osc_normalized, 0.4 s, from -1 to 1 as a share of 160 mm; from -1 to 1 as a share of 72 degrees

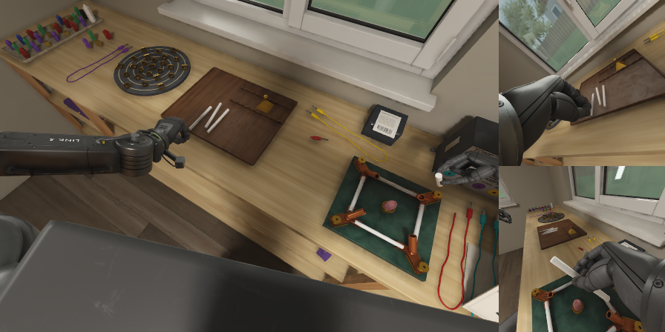R 446 -390 229, -31 64 -71, 91 41 -3, 7, tips 13 29 105, 20 48 106, 5 49 105, -8 35 48, -18 35 43. L 453 277 193, 34 0 -94, -94 0 -34, 0, tips 13 -35 105, 20 -42 105, 6 -42 105, -8 -35 51, -18 -34 47. Base. Head 12 60. Camera 118 13 694, 49 11 -87, 21 -98 0

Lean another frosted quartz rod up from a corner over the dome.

[0.001, -0.002, -0.389, 0.000, 0.000, 0.000, 1.00, 0.000, 0.000, 0.000, 0.000, 0.000, 0.000, 0.000, 0.000, 0.000, 0.000, 0.000, 0.000, 0.000, 0.000, 0.000, 0.000, 0.000, 0.000, 0.000, 0.000, 0.000, 1.00, 0.000, 0.000, 0.000, 0.000, 0.000, 0.000, 0.000, 0.000, 0.000, 0.000, 0.000, 0.000, 0.000, 0.000, 0.000, 0.000, 0.000, 0.000, 0.000, 0.000]
